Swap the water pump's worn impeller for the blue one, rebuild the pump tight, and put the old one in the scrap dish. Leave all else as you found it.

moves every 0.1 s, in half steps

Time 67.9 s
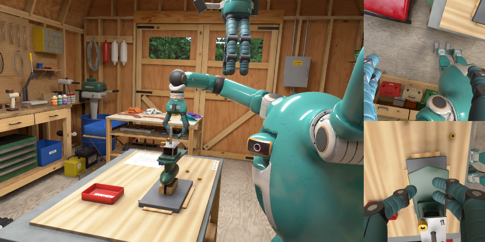C510 R495561522502600500597498474023t500480646i512520646m488520647e543509578 L526494385499600499503501600126t500575645i512426647m488426647e588466357

R462454418
R468472429
R480504454
R491532482
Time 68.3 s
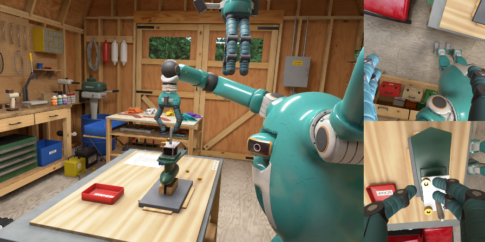C510 R489555506502600500597499474023t500480646i512520646m488520647e533507566 L525494385499600500503501600126t500575645i512426647m488426647e588466357

R499542496
R500534500
R500520500
hold
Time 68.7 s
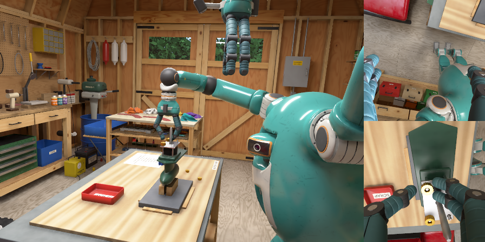C510 R489562506502600500597499474023t500480646i512520646m488520647e532510566 L526494385499600500503501600126t500575645i512426647m488426647e588466357

hold
hold
R500500500502500499500t500505500i500496500m500495500
R502500499t500506500i500495500
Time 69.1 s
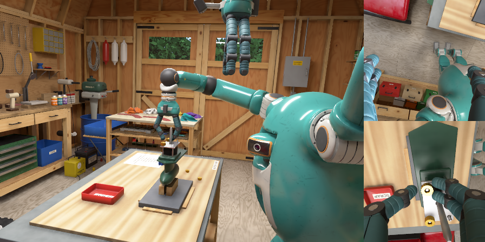C510 R489562506502600501597499474018t500482646i512518646m488518647e532510566 L526494385499600500503500600126t500575645i512426647m488426647e588466357

R500500500502498499500t500506500m500494500
Rt500506500i500495500m500494500
R498500501500498500500t500506499i500495500m500499499
R498500501500496500500t500502499i500499500m500497499
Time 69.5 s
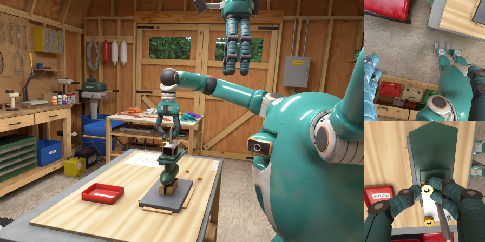C510 R489562506502600501597498476011t500487646i512514647m488516648e532510566 L526494385499600500503500600126t500575645i512426647m488426647e588466357

R498502501500488500500t500506497i500497498m500493497e502494499
R500502500500474500500t500509496i500493497m500488496
R500500500500440500500t500510496
R501500497499406498500
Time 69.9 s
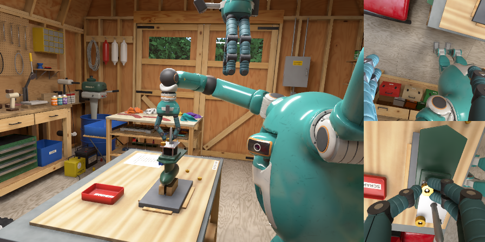C510 R489562506502600501600498509008t500488645i512512646m488514647e532510565 L526494385499600500503500600126t500575645i512426647m488426647e588466357

R501500497500392500500
R502500499498396501500t500511495
R500500500500434500500t500512495i500494498m500489496
R501500502500476500500t500513494i500493497
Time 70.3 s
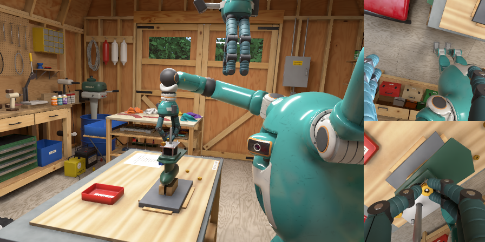C510 R489562505502600502577497563007t500488645i512512646m488514647e531512565 L526494385499600500503500600126t500575645i512426647m488426647e588466357

Rm500488495
hold
Rt500510496i500495498m500491497
R501500502500498500500t500503498i500498499m500497499
R501500502500496500500t500499500i500501500m500501500
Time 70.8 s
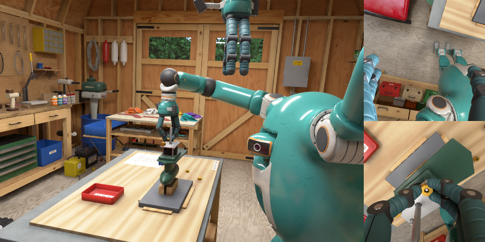C510 R489562505502600501576498565009t500487645i512512646m488514647e531512565 L526494385499600500503500600126t500575645i512426647m488426647e588466357

R501500504t500498500i500502500m500502500
R504500505t500497500i500504500m500504500
R507500506t500497500i500505500m500504500
R507500506500502500500t500488500i500513501m500511500
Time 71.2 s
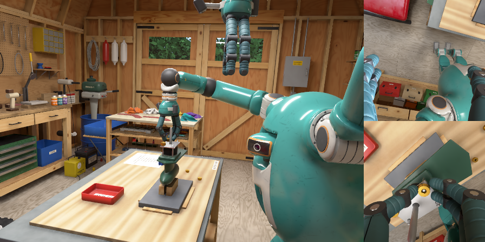C510 R490562506502600501576498565019t500481646i512516646m488518647e532512566 L525494385499600500503500600126t500575645i512426647m488426647e588466357

R507500506t500483499i500514501m500513500
R506500504499502498500t500484499
R506498504t500494499i500506500
R506498504500502500500t500501500
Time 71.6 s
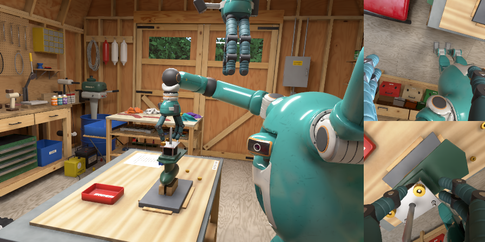C510 R491562507502600501577498564046t500466645i512529646m488530647e533512567 L525494385499600500503500600126t500575645i512426647m488426647e588466357

R510500505
R515500505
R520500501
R525500499
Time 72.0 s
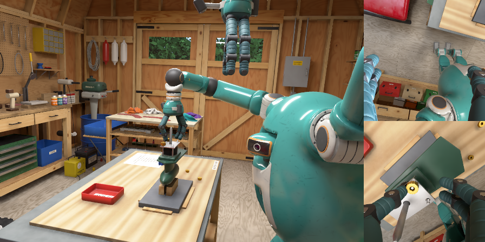C510 R494562508502600501577498564047t500465646i512530646m488530647e534512569 L525494385499600500503500600126t500575645i512426647m488426647e588466357

R529500504
R530500512t500506499
R525500520t500508499
R516500526502502499500t500510499
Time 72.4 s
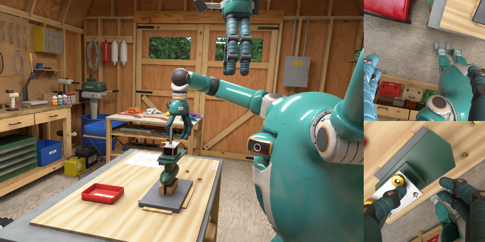C510 R500561509502600501577498564046t500467646i512530646m488530647e537511573 L526494385499600500503500600126t500575645i512426647m488426647e588466357

R499502526t500509499
R483502524
R475500512t500500499
R472500504t500497500
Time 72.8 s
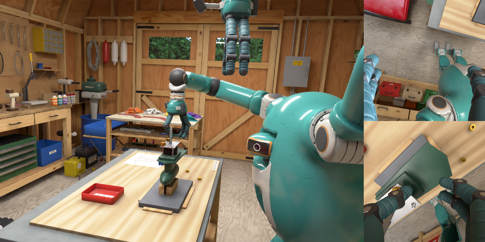C510 R496562514502600501577497563038t500474644i512530646m488530647e538512574 L525494385499600500503501600126t500575645i512426647m488426647e588466357

R472500494t500495501
R471500485t500492502
R475500480t500490502
R482500475t500488502
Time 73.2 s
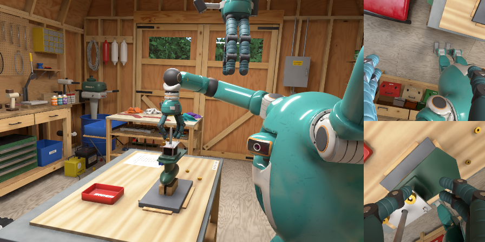C510 R491562512502600501578497563042t500470645i512530646m488530647e535512571 L525494385499600499503501600126t500575645i512426647m488426647e588466357

R500500477t500490502e491492488
R515498483t500498500
R524498491t500503500
R526498494
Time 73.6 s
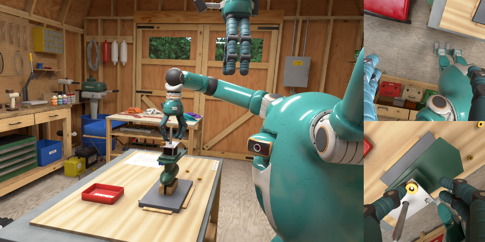C510 R494561508501600501577498563048t500464646i512530646m488530647e534511569 L526493385499600500503501600126t500575645i512426647m488426647e588467357

R529500502t500504499
R530502510t500506499
R527502520t500509499
R518502525t500511499
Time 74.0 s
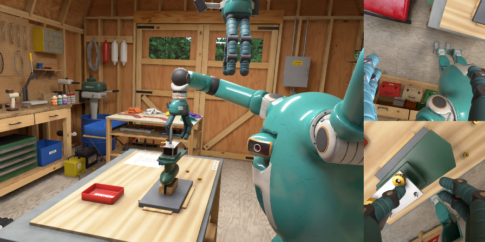C510 R500561509501600501577498564047t500466646i512530646m488530647e537511572 L526494385499600500503500600126t500575645i512426647m488426647e588467357

R502502527t500511498
R484502525
R473502514t500501500
R472500504t500497501
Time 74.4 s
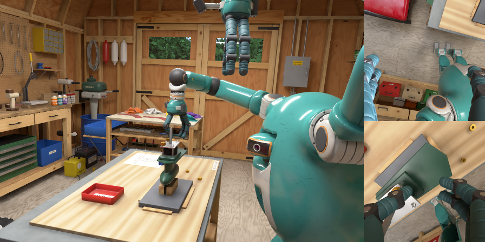C510 R496561514502600501577497563038t500474644i512530646m488530647e538511574 L525494385499600500503501600126t500575645i512426647m488426647e588467357

R472500494t500496501
R471500485t500492501
R475500480t500490502
R482500475t500488502
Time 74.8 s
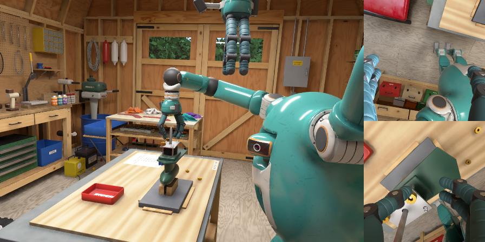C510 R491561511502600501578498563042t500471645i512530646m488530647e535512571 L525494385499600499503501600126t500575645i512426647m488426647e588467357

R494500474t500490502
R505500479t500498500
R506500489t500502500
Rt500504499
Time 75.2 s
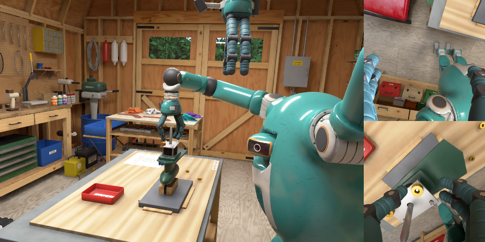C510 R491561508502600502577498563046t500467646i512530646m488530647e533512568 L526493385499600500503501600126t500575645i512426647m488426647e588467357

Rt500503500
hold
R502500499
R517500500
R530500499
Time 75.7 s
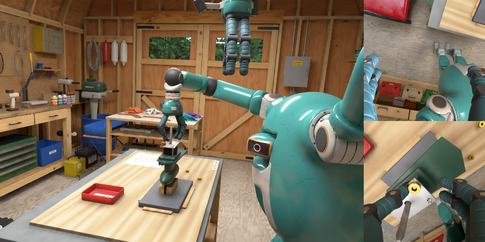C510 R494561507502600501577498563046t500467646i512530646m488530647e533512568 L525494385499600500503500600126t500575645i512426647m488426647e588467357

R532500505
R531500514499500498500
R527500520t500506499
R518500525t500509498
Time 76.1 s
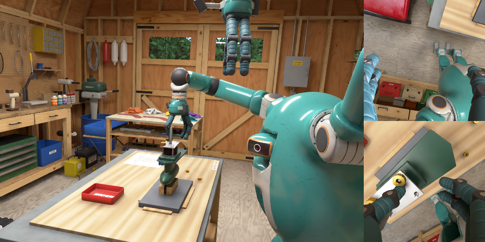C510 R500561509502600501577498564048t500465646i512530646m488530647e536511572 L526494385499600500503500600126t500575645i512426647m488426647e588467357

R499502526t500510498
R483502524
R472502517
R469502508
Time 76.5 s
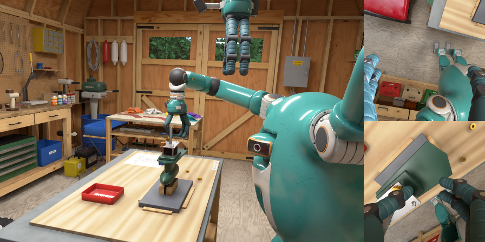C510 R496561513502600501577497564037t500476644i512530646m488530647e538512574 L525494385499600500503501600126t500575645i512426647m488426647e588467357

R468502495t500497501
R469500486t500494502
R475500480t500490503
R484500476t500487503
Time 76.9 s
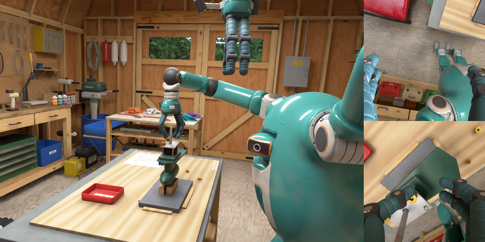C510 R491561511502600501578497563038t500475644i512530646m488530647e535512570 L525494385499600499503501600126t500575645i512426647m488426647e588467357

R500502477t500487503
R514500482t500491501
R524498489t500499500
R528500494t500503499
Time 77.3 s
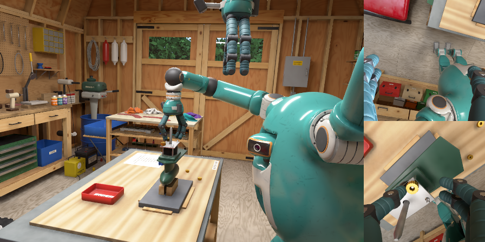C510 R494561508502600501577498563048t500465646i512530646m488530647e534512569 L526493385499600500503501600126t500575645i512426647m488426647e588467357

R527500503
R528500511t500506499e517490517
R524500519t500508499
R518500525t500510499
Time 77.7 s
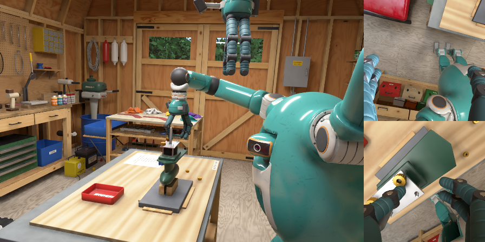C510 R499561509502600501577498564047t500465646i512530646m488530647e537510572 L526494385499600500503500600126t500575645i512426647m488426647e588467357

R502502527t500510499
R484502525t500507499
R472502515
R470502505t500498500
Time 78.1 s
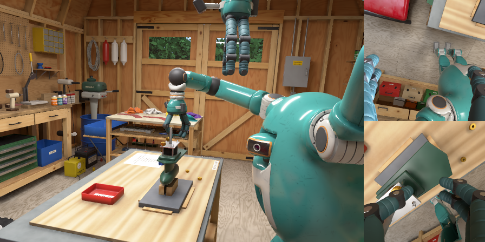C510 R496561513503600501577497564037t500476644i512530646m488530647e538511574 L525494385499600500503501600126t500575645i512426647m488426647e588467357

R470500494t500494501
R471500485t500491502
R475500480t500488503
R484502476t500487503
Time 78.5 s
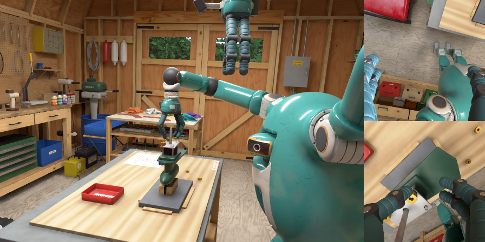C510 R491561511503600501577497563042t500471645i512530646m488530647e535511570 L525494385499600499503501600126t500575645i512426647m488426647e588467357

R500502478t500489502
R513498484t500498500
R524498489t500503499
R528500494
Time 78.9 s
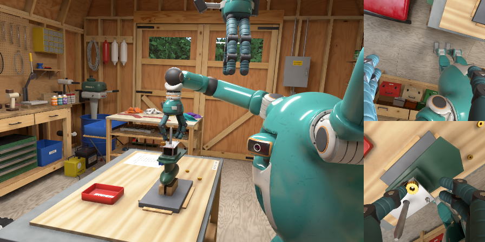C510 R494561508502600501577498563048t500465646i512530646m488530647e534511569 L526493385499600500503501600126t500575645i512426647m488426647e588467357

R527500503
R528500511t500505499
R524500519t500507499
R518502525t500508499
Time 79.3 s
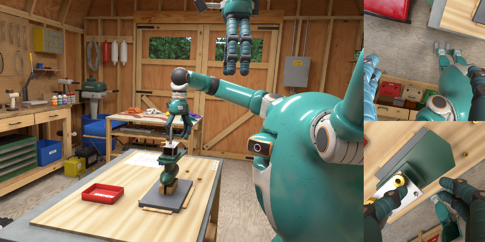C510 R500561509502600501577498564044t500468645i512530646m488530647e537511572 L526494385499600500503500600126t500575645i512426647m488426647e588467357

R499502526t500506499
R484502519t500502500
R476500509t500499500
R472500504t500497501
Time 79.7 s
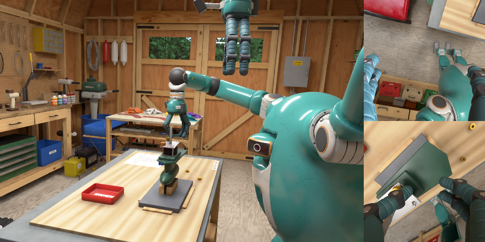C510 R496561513503600501577497563038t500475644i512530646m488530647e538511574 L526494385499600500503500600126t500575645i512426647m488426647e588467357

R470500494t500494501
R470502484t500491502
R476502477t500491502
R485500478t500492502
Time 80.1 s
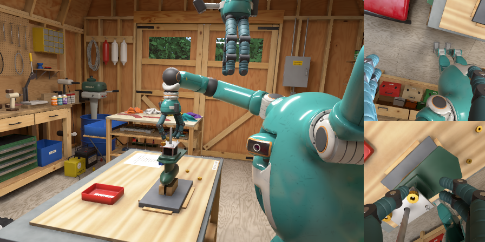C510 R491561510503600501577497563045t500467646i512530646m488530647e534512570 L525494385499600500503501600126t500575645i512426647m488426647e588467357

R497498480t500498500
R505500481t500502499
hold
R500500496t500502500
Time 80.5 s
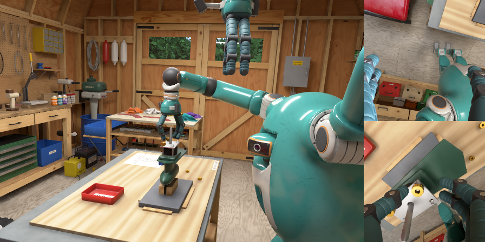C510 R491561507502600501577497563044t500468645i512530646m488530647e533512568 L526494385499600500503501600126t500575645i512426647m488426647e588467357

hold
hold
R496502495500498500500t500504500i500496500m500495500
R493504492t500505500i500495500m500494500
R493504492501498502500t500505500m500494500
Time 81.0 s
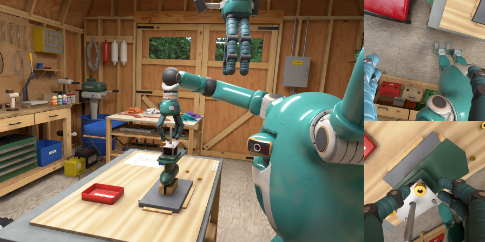C510 R490561506502600501577497564038t500471646i512527646m488527647e532512567 L526494385499600500503501600126t500575645i512426647m488426647e588467357

R493502494t500505500i500495500m500494500
R496500495500498500500t500505500i500495500m500494500
R497500497t500505500m500494500
R497500497500498500500t500505500i500496500m500494500
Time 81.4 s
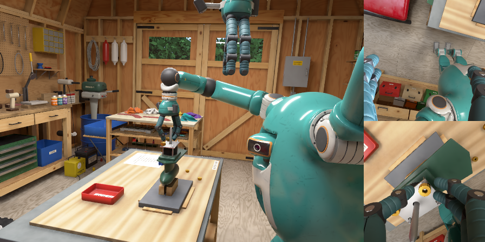C510 R489562505502600501576498565026t500478646i512522646m488520647e531512565 L526494385499600500503500600126t500575645i512426647m488426647e588467357

R497500499500496500500t500505500i500496500m500494500
Rt500505500i500496500m500494499
R500500500500498500500t500505500i500496500m500494499
R497500499t500505500i500496500m500494500
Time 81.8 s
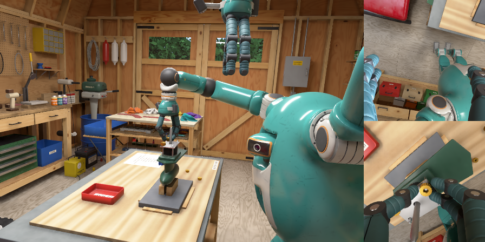C510 R489562505502600501575498567015t500484646i512517646m488514647e531512565 L526494385499600500503500600126t500575645i512426647m488426647e588467357

R497500497500498500500t500505500i500496500m500499500
Rt500503500i500496500m500500499
R498502501500496500500t500499500i500498500m500500499
R498500501500490500500t500504498i500498499m500493498
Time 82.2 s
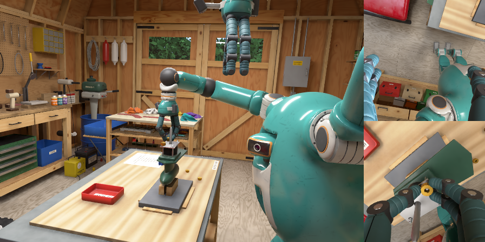C510 R489562505502600502573498568011t500486646i512514647m488515647e531513565 L526494385499600500503500600126t500575645i512426647m488426647e588467357

R500500500498482501500t500508497i500496498m500490497
R499498498498458501500t500508497i500495498
R499496498500434500500i500495498m500491497
R501498497500422500500e499498498
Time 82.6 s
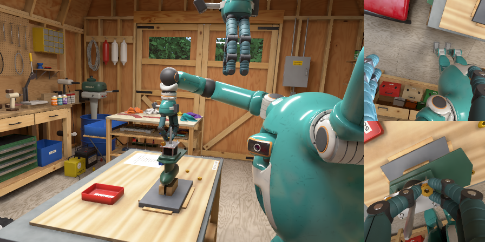C510 R489561505502600501549498587008t500488645i512513646m488513647e530513565 L526494385499600500503501600126t500575645i512426647m488426647e588467357

R502498499500426500500t500507497m500490497
R500498500500454500500t500506497m500491497
hold
R500500500500498500500i500496499
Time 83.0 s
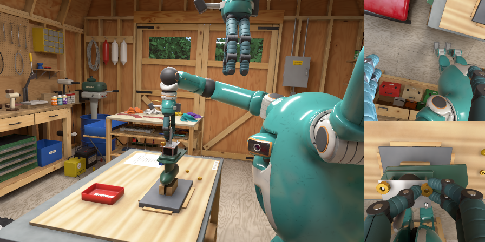C510 R489561505502600501516498599008t500488645i512513646m488513647e530513565 L526494385499600500503500600126t500575645i512426647m488426647e588467357

Rt500507498
R500498500500502500500
R500490500500512500500
R498480501500524500500
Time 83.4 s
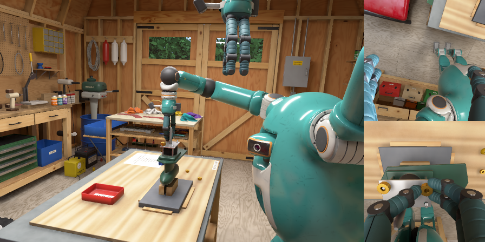C510 R489560505502600501520498598008t500488646i512513646m488513647e530513565 L526494385499600500503500600126t500575645i512426647m488426647e588467357

R498470501500540500500t500507497
R499464503500546500500
R492464523500532500500
R483474545500516500500
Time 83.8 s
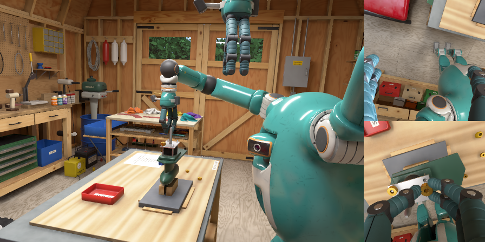C510 R488553507502600501546498589008t500488645i512513646m488513647e531509565 L526494385499600500503500600126t500575645i512426647m488426647e588467357

R477510569500522500500
R472548584500540500500
R470570584500556500500
R472578577501564502500
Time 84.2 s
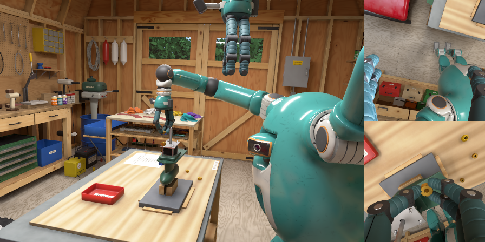C510 R482561523502600501568498573008t500488645i512513646m488513647e536513572 L525494385499600500503500600126t500575645i512426647m488426647e588467357

R476580567501568502500
R480580559499570503500
R480586555499572503500
R481590550498570501500
